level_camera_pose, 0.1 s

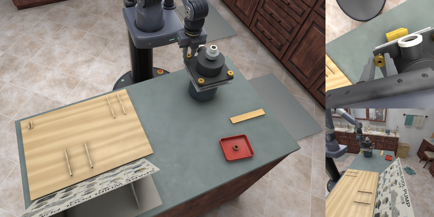R 137 736 763, 0 100 0, 96 0 27, 24. Base. Camera 1782, 3 83 55, 100 -3 0
R534684441500600500596500527024 B500500500

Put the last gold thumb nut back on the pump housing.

R534687441500600500596500527000
